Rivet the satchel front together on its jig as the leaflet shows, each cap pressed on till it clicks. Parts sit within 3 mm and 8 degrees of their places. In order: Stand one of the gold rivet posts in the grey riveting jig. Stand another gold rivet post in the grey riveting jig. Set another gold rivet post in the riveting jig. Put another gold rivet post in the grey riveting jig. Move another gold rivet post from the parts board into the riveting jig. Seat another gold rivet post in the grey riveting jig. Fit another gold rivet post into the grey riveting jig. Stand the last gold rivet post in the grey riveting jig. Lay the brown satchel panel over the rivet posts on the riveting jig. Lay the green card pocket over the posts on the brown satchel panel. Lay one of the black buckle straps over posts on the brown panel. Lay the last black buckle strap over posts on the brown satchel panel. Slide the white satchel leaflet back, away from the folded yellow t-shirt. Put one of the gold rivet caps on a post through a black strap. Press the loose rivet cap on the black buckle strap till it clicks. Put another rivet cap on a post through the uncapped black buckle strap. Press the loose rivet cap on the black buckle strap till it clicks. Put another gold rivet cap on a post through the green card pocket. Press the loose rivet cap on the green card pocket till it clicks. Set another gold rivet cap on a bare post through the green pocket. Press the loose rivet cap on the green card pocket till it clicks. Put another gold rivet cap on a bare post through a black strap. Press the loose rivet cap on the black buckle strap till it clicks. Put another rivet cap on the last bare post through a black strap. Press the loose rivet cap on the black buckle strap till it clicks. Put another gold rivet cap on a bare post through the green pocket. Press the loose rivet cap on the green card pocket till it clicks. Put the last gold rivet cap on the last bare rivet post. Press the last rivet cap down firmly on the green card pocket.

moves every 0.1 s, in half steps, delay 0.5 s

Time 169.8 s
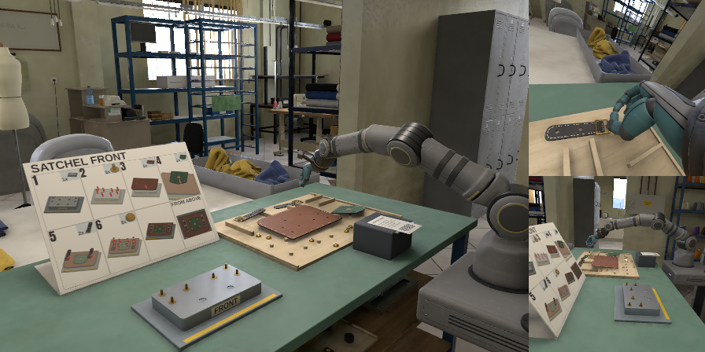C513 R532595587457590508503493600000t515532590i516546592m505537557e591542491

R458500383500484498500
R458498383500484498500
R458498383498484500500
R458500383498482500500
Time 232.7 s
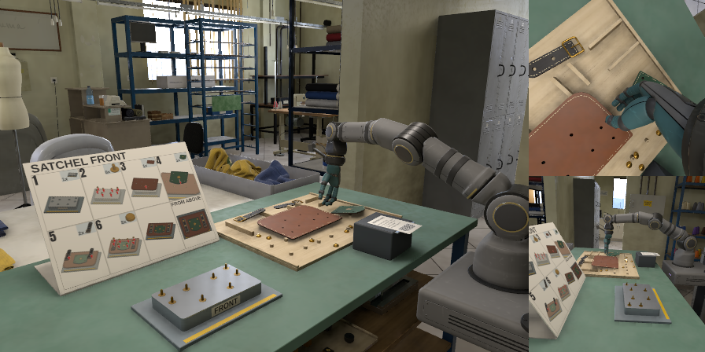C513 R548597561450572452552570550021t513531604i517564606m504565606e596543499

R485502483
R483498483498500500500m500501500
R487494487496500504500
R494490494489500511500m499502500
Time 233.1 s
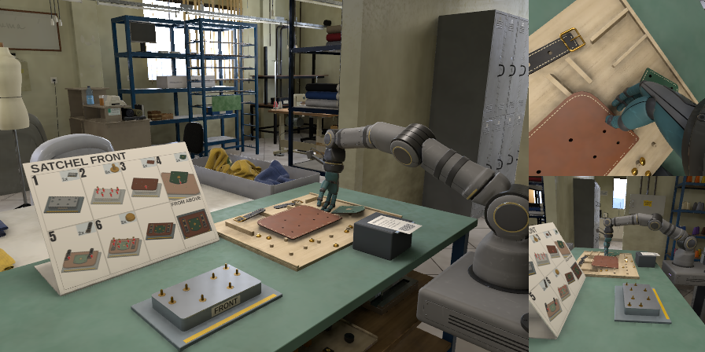C513 R547603560450572452552570550021t513531604i517564606m504565606e595544498

R502488502481500519500
R507488508474500526500m500500499
R509490509472500530500i501499499m500499500
R511490509470500532500
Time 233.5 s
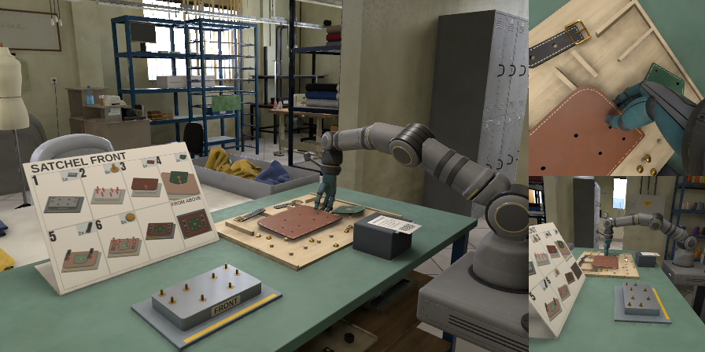C513 R544604557450572452552570550021t513531604i517564606m504564605e593543496

R511490509470500530500
R509492507476500526500i500500501
R506494506483500519500i499500501
R504494504491500511500i498500501
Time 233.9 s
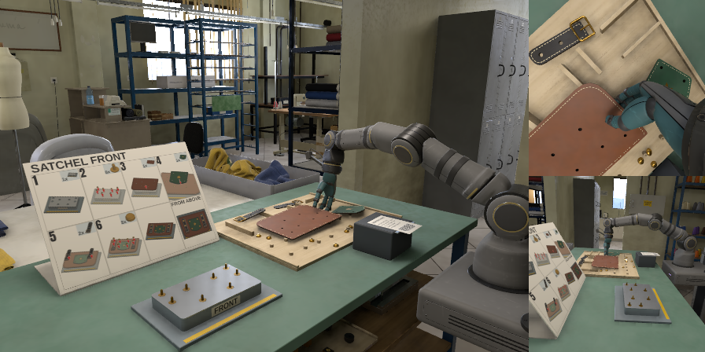C513 R543602556443562445545579543021t513531604i517565606m503565605e596544499

Ri499500500
hold
hold
Rt501509498i501494500m501494500
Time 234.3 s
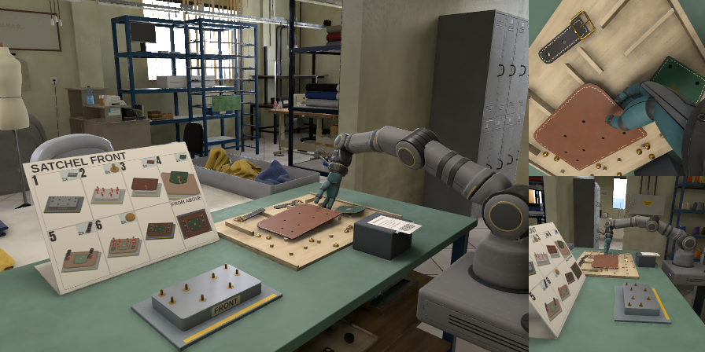C513 R545600557434540436529592528021t513531604i518564605m503564605e602548507

R500500500t503519492i502491501m501492500
Ri501487500m500493500
Ri500486498
Rt501507497i499483495
Rt502511494i498482494
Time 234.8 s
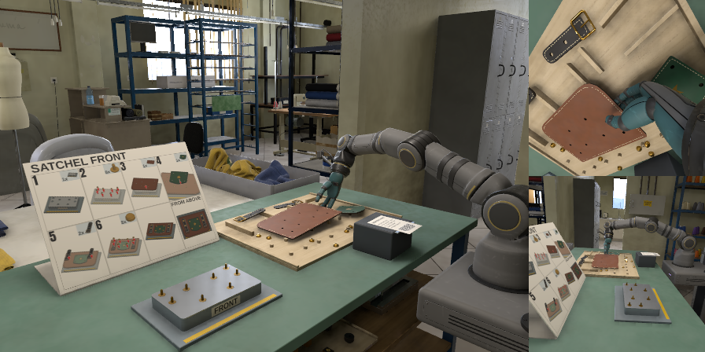C513 R545599558432534435525594524021t513531604i517565606m503565605e603549509

Rt503515491i498482493m500499499
Rt504519487i498482493
Rt505522483m501498498
Rt506523481m501496498
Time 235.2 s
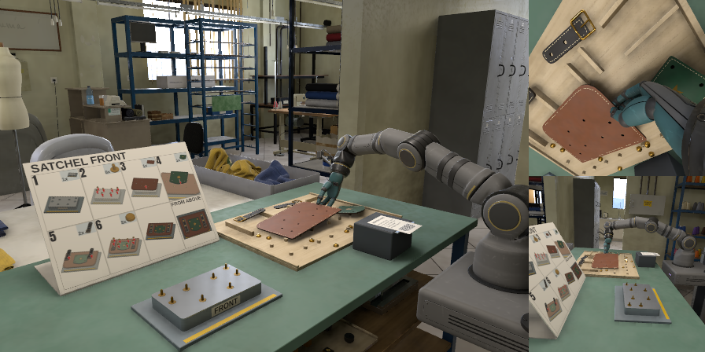C513 R545599558432535435525594524000t515545599i519555607m503557606e603549508

hold
hold
R502490500498500502500
R502480500496500504500
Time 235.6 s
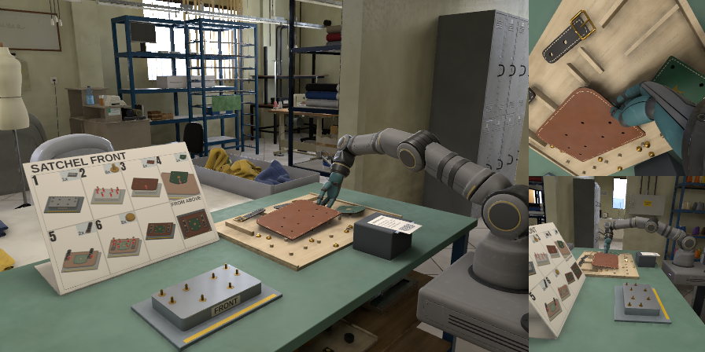C513 R545599558432535435525594524000t515547599i519555606m503558605e603549508

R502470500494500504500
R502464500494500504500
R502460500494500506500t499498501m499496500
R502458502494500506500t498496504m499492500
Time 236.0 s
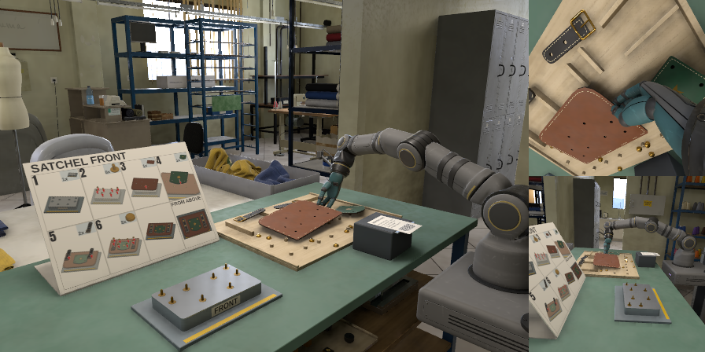C513 R545599558433535435525594524000t516549597i519556606m504559605e603549508

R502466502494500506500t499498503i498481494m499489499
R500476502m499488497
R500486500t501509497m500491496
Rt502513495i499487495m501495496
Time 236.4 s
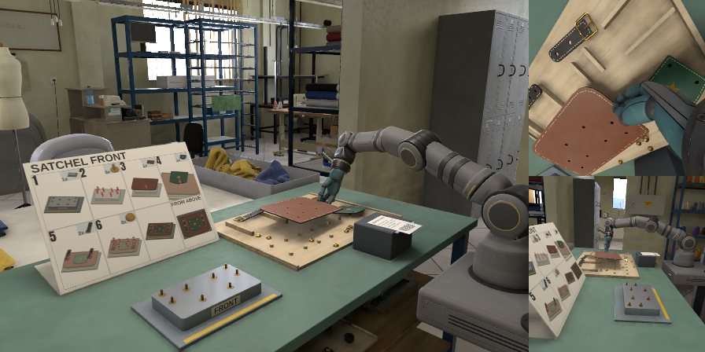C513 R545595558432532434523595522000t517552595i519557607m504560605e604549509

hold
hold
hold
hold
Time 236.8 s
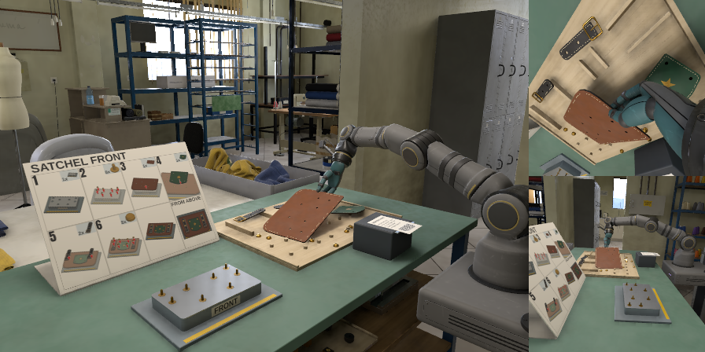C513 R545589558431528433520596519000t515541602i518552606m502554606e606549510

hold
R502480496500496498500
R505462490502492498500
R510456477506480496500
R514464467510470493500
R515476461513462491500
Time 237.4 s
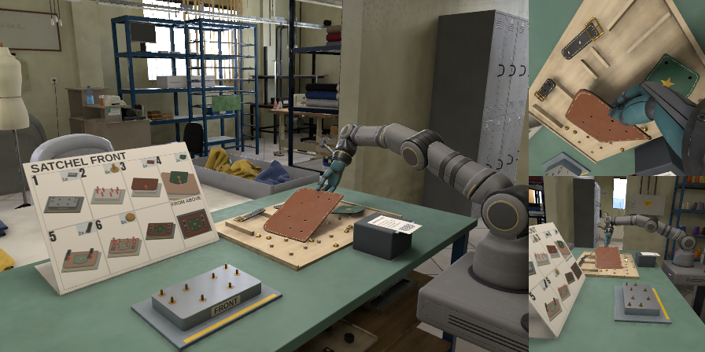C513 R545588558431528433520596519000t515543602i517554606m503555605e606549510

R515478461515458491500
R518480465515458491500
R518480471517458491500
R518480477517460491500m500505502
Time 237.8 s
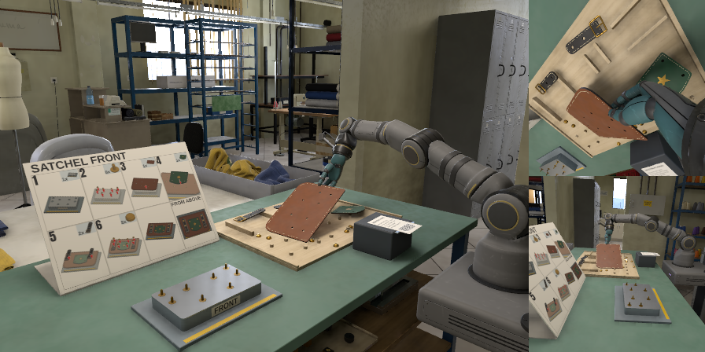C513 R546583555436530429520595523000t515542602i517554606m503555605e606548510

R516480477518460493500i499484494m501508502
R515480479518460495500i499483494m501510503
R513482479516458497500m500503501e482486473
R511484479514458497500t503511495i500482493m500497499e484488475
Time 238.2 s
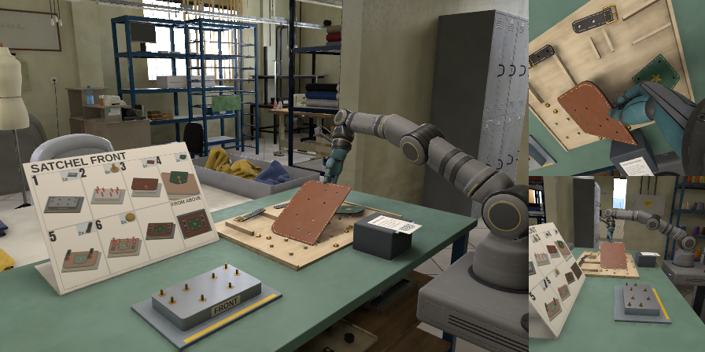C513 R550579548457541419518591536000t515542602i517554606m503553604e604545507

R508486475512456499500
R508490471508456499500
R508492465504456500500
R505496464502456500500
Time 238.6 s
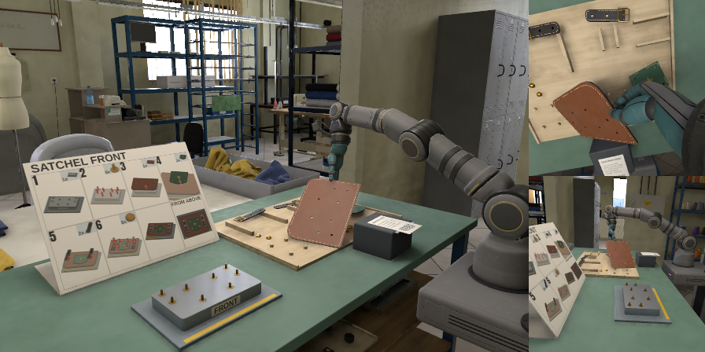C513 R554576544482553417510585552002t514543602i516554606m504562607e601541502

R507496463500454500500
R507498463500454500500
R509498463498454500500
R512500465498456498500
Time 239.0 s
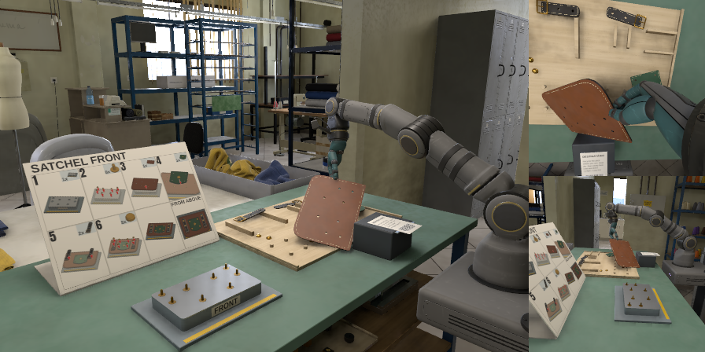C513 R556574539505558418495582557000t514543602i517553606m504558605e599538497

R512500467496456498500
R512500467496456498500
R512500469496454498500
R512500471498454498500
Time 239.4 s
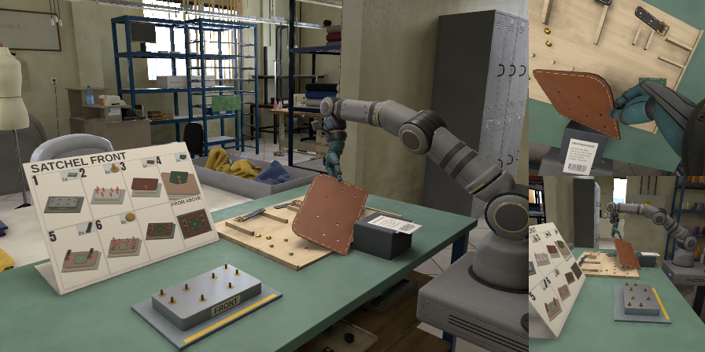C513 R557574533524558422481582555001t514542603i517553606m504558605e598535493

R512500475498454498500
R512500477498456498500
R513498479498456498500
R513500479498456498500
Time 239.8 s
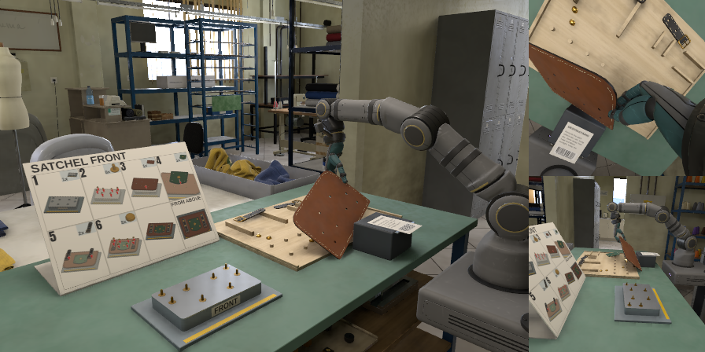C513 R560574527548556432466583545002t514540603i517552605m504558605e598531488

R513502479496454496500m500499500
R513504479496454494500
R515504481495454492500t506518492
R515506483497454490500
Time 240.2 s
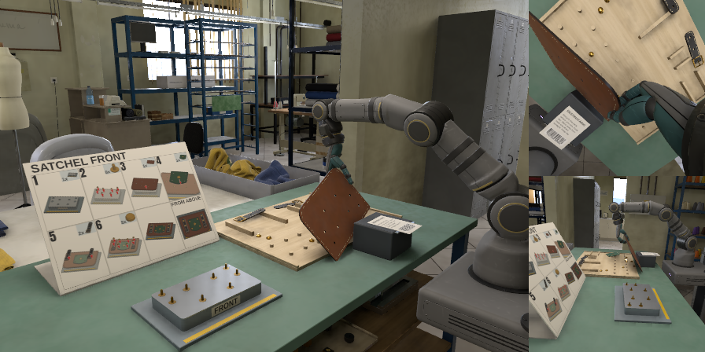C513 R562574524563555445457583535003t514538604i516551605m504558605e598529485

R515508485497456490500
R517508491497458486500t504516493
R520514495497458484500
R520514499499458482500t502512494e491500481
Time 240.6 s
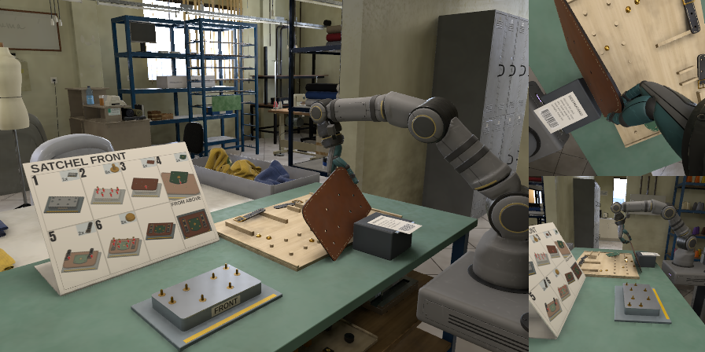C513 R565573522576555464449584521006t512536604i516551605m504557605e599526481

R520514505499460480500
R521516509500462478500
R521516511500462478500i500487494
R521516515502460478500
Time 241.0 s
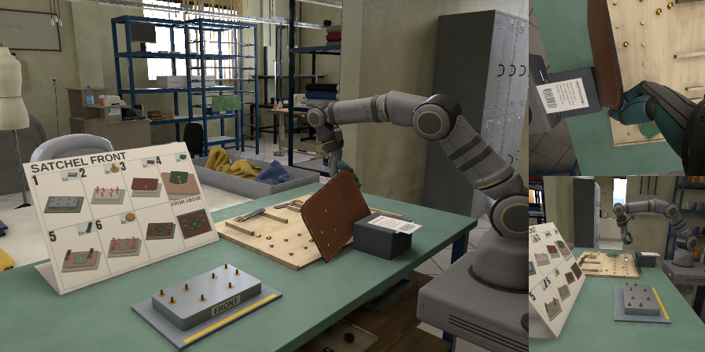C513 R568575521586549485451587506000t517543602i516548604m504557605e599524478

R521516515502460478500
R517518517505462480500
R515518517507462479500
R513520519509462479500
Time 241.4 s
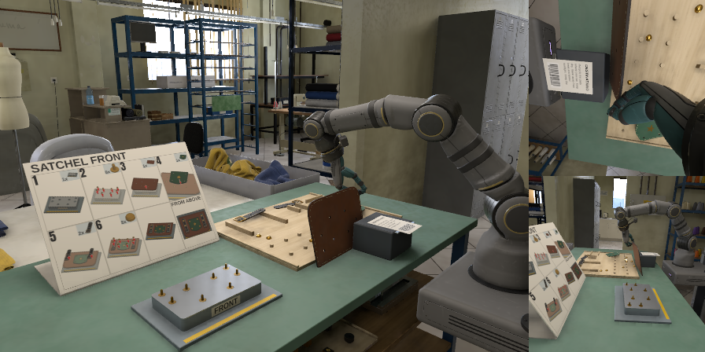C513 R571577522592538507462592494000t518543602i516549605m504557605e598524474

R512518521509462479500
R509516517507470483500
R507510514505478488500t500511495
Rt499512495
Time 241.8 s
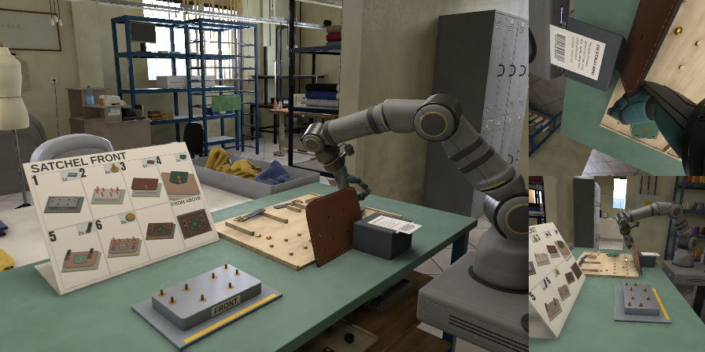C513 R575580525592525530477597488000t518543602i515549604m504557605e598524472

R504506504502494496500t498512495
Rt497513494
Rt497513494
hold
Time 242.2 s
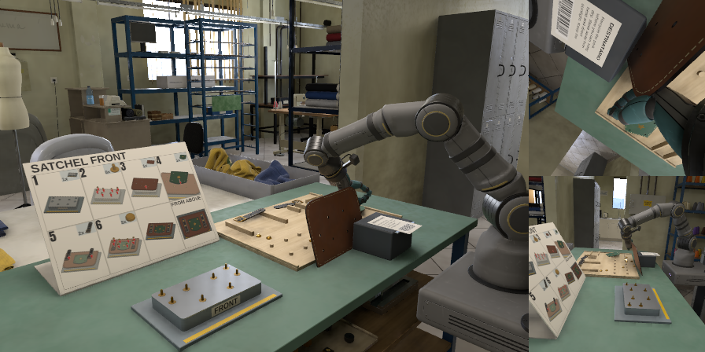C513 R576582529586513550491599490000t518543602i515549604m504557605e597524469

hold
B500503500
Rt501512494 B500509500
Rt502512494 B500517500
R498506496t503512494 B500524500
